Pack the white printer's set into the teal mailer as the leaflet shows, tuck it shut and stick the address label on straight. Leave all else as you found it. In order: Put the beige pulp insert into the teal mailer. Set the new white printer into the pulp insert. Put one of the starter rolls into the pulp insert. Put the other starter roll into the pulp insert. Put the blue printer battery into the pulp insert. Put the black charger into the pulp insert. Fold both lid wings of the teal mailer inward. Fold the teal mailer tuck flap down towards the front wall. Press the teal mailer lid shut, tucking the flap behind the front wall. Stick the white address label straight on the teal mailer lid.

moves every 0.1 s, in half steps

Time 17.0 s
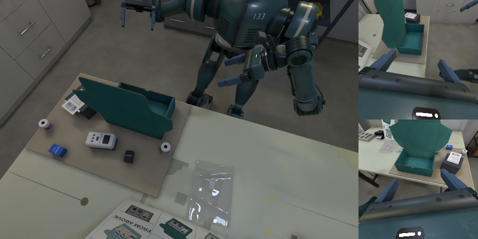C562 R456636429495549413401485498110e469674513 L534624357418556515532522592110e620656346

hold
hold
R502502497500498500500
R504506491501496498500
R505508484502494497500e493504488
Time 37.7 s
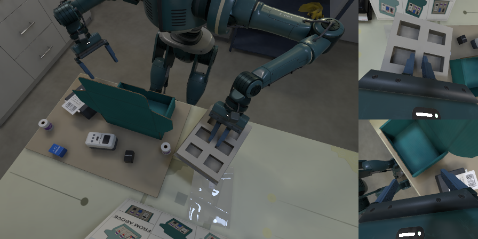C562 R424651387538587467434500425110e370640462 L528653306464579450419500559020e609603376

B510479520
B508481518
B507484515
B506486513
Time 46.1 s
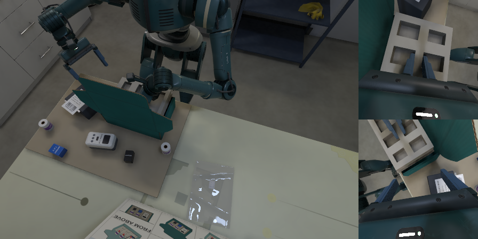C562 R415651381540587471441500419110e356640452 L453669362442579519531500595020e545665372

hold
hold
L499500494501500498500
L497502491499502497500
L494502487498502496500
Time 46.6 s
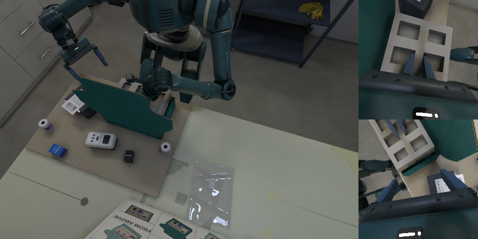C562 R415651381540587471441500419110e356640452 L453669361442579520532500595020e545665371

L495502485499500494500
L496504488499500494500
L495508492
L498510496
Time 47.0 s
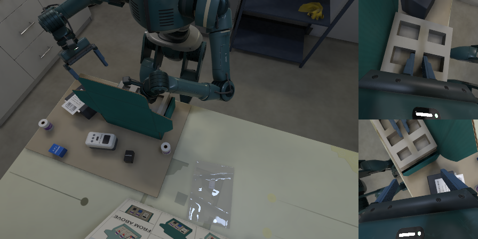C562 R415651381540587471441500419110e356640452 L452669358445581519532500595020e543664369

L498510499
L496510502
L493510503
L494512501
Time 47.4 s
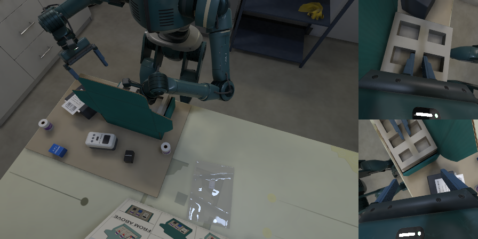C562 R415651381540587471441500419110e356640452 L451672359445581519532500595020e543664370

L498514499
L500514500501500503500
L502512501
hold
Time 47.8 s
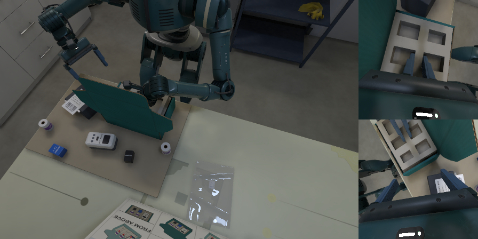C562 R415651381540587471441500419110e356640452 L451675359444581519532500595020e544666371

hold
hold
L500516500
L501532498501500503500
